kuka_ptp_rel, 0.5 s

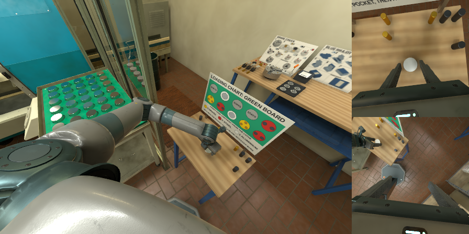R joints 131 75 -95 139 -57 104 -113, 333 -361 484, 0 0 -100, 0 -100 0, 128. L joints 58 20 -93 106 44 -78 63, 518 -11 42, 23 -12 -97, -47 -88 0, 64. Torso joints 943. Base. Head 25 50. Camera 125 30 763, 58 27 -77, 42 -91 0

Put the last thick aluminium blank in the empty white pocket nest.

L: PTP_REL {A1 -0.20, A2 -0.21, A3 -0.14, A4 -0.50, A5 -0.39, A6 0.17, A7 -0.09}
